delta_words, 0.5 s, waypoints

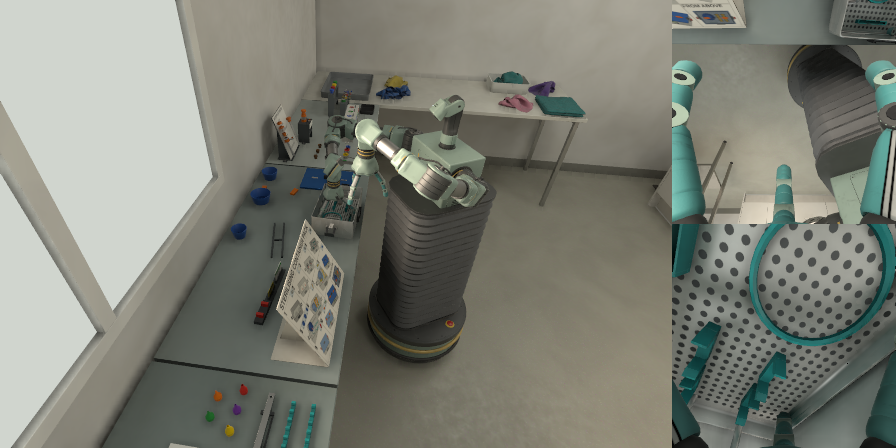R 6 1110 1476, 1 100 -1, -98 1 20, 142, tips 0 -102 129, 95 55 130, -94 54 131. L 114 800 1194, 0 100 0, -37 0 93, 142, tips 0 82 147, 71 -41 147, -71 -41 147. Base. Camera 1143, 1 63 78, 100 -2 0

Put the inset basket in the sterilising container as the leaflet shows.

R left 2 up 2 tipaway 0t500502505i495497502m503499500 L left 1 tipaway 0 B500500500
